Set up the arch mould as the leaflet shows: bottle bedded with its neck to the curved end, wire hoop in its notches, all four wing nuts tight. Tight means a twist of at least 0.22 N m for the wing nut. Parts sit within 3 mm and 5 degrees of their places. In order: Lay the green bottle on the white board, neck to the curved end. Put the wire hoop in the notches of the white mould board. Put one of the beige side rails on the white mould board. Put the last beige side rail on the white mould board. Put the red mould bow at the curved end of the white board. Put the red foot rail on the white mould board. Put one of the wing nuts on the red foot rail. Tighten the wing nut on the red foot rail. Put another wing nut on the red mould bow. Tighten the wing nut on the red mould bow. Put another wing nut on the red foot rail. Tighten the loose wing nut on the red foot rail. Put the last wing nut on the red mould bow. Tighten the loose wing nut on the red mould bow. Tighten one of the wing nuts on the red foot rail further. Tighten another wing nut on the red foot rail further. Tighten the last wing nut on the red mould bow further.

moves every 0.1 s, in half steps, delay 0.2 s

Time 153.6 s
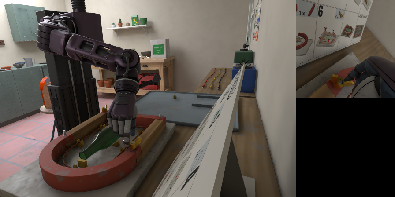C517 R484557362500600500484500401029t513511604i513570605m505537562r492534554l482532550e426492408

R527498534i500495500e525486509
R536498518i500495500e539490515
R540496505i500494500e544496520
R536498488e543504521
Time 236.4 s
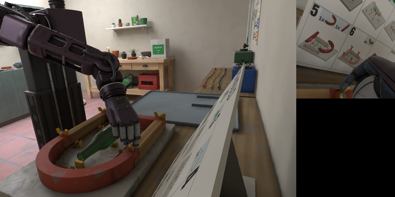C517 R486558355501600500547500412006t505525603i515552604m505537559r492534552l482533547e412484377

R497498503499514502500m500500501r500500501
R497498503499514502500
R497498503499514502500e513496506
R495498502500514500500
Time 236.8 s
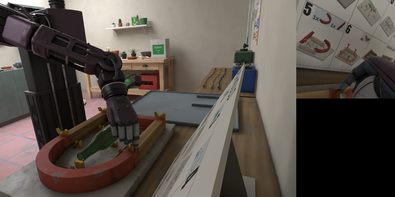C517 R486558355501600500539500408006t504525603i515552605m505537560r492534554l482533549e413485377

R495498502499514502500
R495498502499514502500t509497501
R495498502499514502500
R495498502499516502500
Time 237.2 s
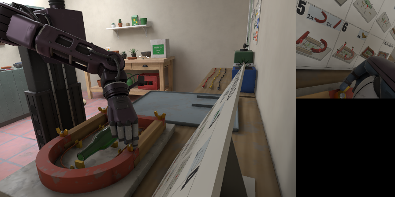C517 R486558355501600500532500405006t504525603i515552605m505537561r492534554l482533549e415484378

R495498502499516502500
R495498502499514502500
R495498502500514500500
R494498504500514500500
